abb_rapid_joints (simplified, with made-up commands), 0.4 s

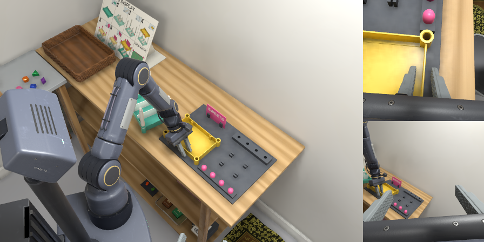R joints 6 -31 -19 139 67 65 39, 301 -157 447, 60 80 -7, 74 -52 43, 110. L joints 39 40 -6 103 32 36 47, 408 372 32, 24 -44 -87, -87 -49 0, 26. Torso joints 583. Base. Camera 174 -429 1327, 16 59 -79, 97 -26 0
T_ROB_R: MoveAbsJ [5.5,-30.8,-18.7,139.3,66.7,64.5,39.2], v10, fine, tool0;
T_ROB_R: g_MoveTo 110.0;
T_ROB_L: MoveAbsJ [39.2,40.5,-6.1,102.6,32.5,35.8,46.7], v10, fine, tool0;
T_ROB_L: g_MoveTo 25.5;
Set_torso [583.0];
Set_base [0.0,0.0,0.0];

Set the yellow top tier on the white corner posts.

T_ROB_L: MoveAbsJ [39.1,40.3,-6.2,102.6,32.4,36.0,46.8], v10, fine, tool0;
T_ROB_L: g_MoveTo 0.0;
